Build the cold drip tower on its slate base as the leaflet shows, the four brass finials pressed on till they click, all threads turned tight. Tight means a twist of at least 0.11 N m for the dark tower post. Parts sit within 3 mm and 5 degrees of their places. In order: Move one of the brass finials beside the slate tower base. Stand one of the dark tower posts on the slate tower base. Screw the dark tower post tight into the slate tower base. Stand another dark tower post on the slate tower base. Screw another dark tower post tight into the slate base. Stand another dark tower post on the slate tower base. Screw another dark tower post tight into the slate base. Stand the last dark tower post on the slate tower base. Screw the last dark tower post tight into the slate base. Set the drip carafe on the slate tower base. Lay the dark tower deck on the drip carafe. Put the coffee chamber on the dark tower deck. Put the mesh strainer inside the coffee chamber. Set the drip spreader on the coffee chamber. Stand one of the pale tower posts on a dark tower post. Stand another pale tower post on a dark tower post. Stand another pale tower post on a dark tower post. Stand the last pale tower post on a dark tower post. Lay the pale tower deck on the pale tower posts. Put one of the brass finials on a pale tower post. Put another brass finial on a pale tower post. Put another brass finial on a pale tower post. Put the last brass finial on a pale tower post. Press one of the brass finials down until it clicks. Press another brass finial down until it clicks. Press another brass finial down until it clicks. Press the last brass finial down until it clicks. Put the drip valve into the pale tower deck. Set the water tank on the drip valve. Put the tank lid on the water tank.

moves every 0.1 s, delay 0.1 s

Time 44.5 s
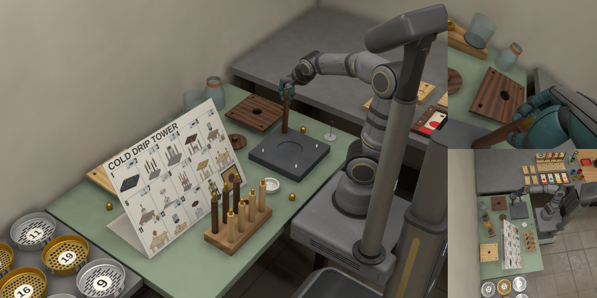C539 R550769641500600499462501593013t512527604i520552605m505553604e606698558

R500499501501560500500t504519492i498487495m500491496
R500498501501563500500t505524489i498485494m500489495
R500498501501565499500t505525488i497484493
R500498501501566499500i497485494m499489495
R500498501500565499500t505525489
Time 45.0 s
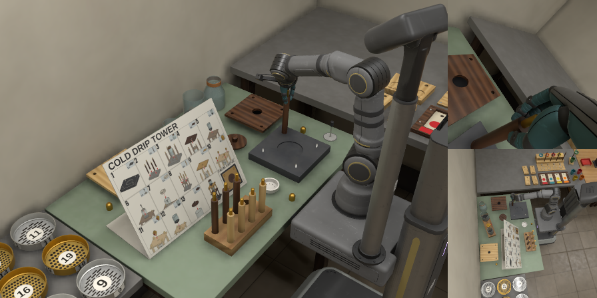C539 R550769641500600500552500586012t512528603i521551605m506552604e591698561

R500498501500565500500t505524489
R501498501500565500500t505523490i497486494m500491496
R501498501501565500500t504521491i497487495m500492497
R501498500501564500500t504519493i497488496m500494498
R501498500501557500500t504518493i497489496
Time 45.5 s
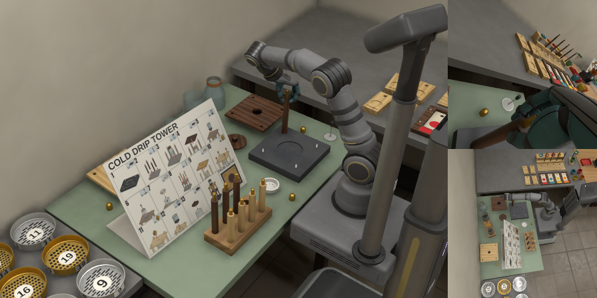C539 R550769642500600500600500503011t513527603i521551605m505551604e570706574

R501498500500538500500t503517494m500495498
Rt503516494i497490496m500496498
Rt503515495m500497499
Ri498491497
Rt503517494i498490496m500496498
